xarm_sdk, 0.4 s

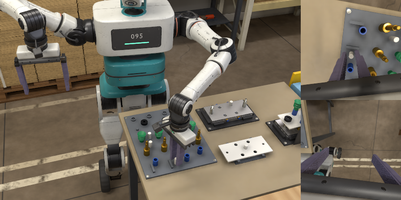R 370 -348 256, 0 0 -100, 0 -100 0, 128. L 567 84 27, 1 1 -100, -91 -42 -1, 25. Base. Camera 1365 -159 991, -76 14 -64, 17 99 1
right.set_servo_cartesian([369.8, -348.3, 255.7, -180.0, 0.0, 0.0])
right.set_gripper_position(850)
left.set_servo_cartesian([566.9, 84.4, 27.5, -179.5, 0.1, -65.0])
left.set_gripper_position(163)
base.move(0.0, 0.0, 0.0)

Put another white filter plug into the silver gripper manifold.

left.set_servo_cartesian([567.1, 84.6, 23.9, -179.5, 0.0, -65.0])
left.set_gripper_position(0)
base.move(-0.1, -0.1, 0.0)
